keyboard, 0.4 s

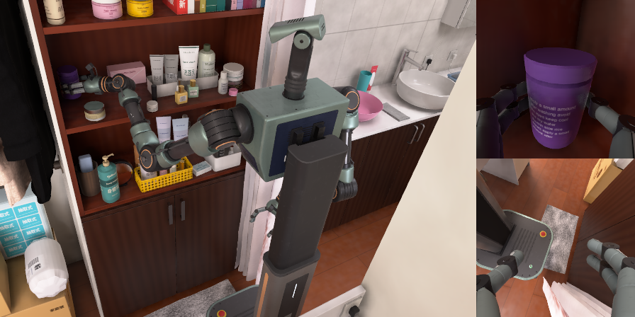R 218 1332 1218, -51 81 -29, -74 -23 63, 84, tips 0 -51 145, 12 50 147, -12 50 147. L -591 749 1375, -95 18 27, 27 0 96, 65, tips 0 43 145, 12 -39 146, -12 -39 147. Camera 2120, 5 61 79, 100 -8 0

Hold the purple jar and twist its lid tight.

R> f1 L> a1 f8 s2 x14
